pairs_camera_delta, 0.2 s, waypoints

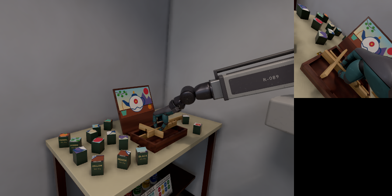R 59 155 811, -10 95 28, -85 -23 48, 4, tips 15 39 122, 23 59 122, 6 56 123, -8 28 64, -17 31 56. Base. Camera 390, 4 -97 -22

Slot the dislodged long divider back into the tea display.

position x=-1 y=+2 z=+0 rotation rx=+0.3 ry=+2.2 rz=-1.1 grip=-4 thumb thumb_x=+0 thumb_y=+17 thumb_z=-7 index index_x=-1 index_y=-6 index_z=-2 middle middle_x=-1 middle_y=-11 middle_z=-6 ring ring_x=+0 ring_y=+0 ring_z=+0 little little_x=+0 little_y=+0 little_z=+0 | base forward=+0 left=+0 turn_left=+0.0
